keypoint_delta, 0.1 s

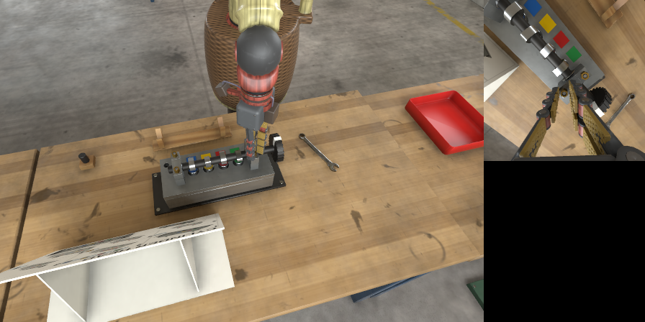R 27 558 431, 0 100 -1, 43 1 90, 19. Base. Camera 705, -1 82 58, 100 1 0

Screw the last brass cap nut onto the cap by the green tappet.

R500500500511499516491499483
